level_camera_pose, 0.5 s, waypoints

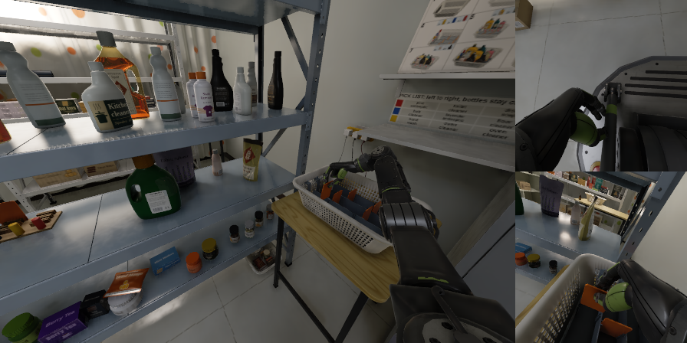R 308 408 632, -38 92 -7, -54 -16 83, 0, tips 15 40 124, 23 54 125, 7 53 124, -10 43 56, -22 42 50. L -180 967 -141, 56 82 -4, 73 -52 -44, 17, tips 15 -30 124, 23 -62 125, 6 -63 125, -10 -41 66, -21 -39 60. Base. Head -29 29. Camera 1287, 0 48 88, 100 0 0
R577602408462592493446484583000t500500500i500500500m500500500r500500500l500500500 L455742215556582496573448456017t500500500i500500500m500500500r500500500l500500500 B500500500 E500500

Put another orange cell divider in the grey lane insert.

R577604407463592489445487582000t503518493i498493497m498491495l500500501 Li500499500
